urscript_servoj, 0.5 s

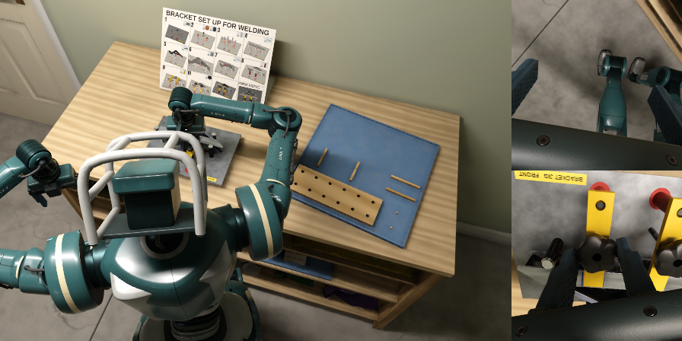R joints 86 32 -80 99 -93 98 -98, 459 -111 117, 1 0 -100, 26 96 0, 39. L joints 102 70 -89 127 -80 97 -122, 347 269 156, 0 0 -100, 0 -100 0, 110. Torso joints 374. Base. Camera -363 -70 1200, 52 -17 -84, -29 -96 1
servoj([1.5005, 0.5563, -1.4002, 1.7321, -1.6153, 1.7124, -1.7084]) # right
rq_move(165) # right
servoj([1.7735, 1.2135, -1.5553, 2.2225, -1.3889, 1.6904, -2.1210]) # left
rq_move(0) # left
set_torso([0.374])
set_base([0.000, 0.000, 0.0000])

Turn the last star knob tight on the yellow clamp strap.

servoj([1.4862, 0.5532, -1.3814, 1.7265, -1.6231, 1.7302, -0.6873]) # right
rq_move(188) # right
servoj([1.7739, 1.2127, -1.5551, 2.2233, -1.3886, 1.6907, -2.1194]) # left
set_base([0.000, 0.000, -0.0001])
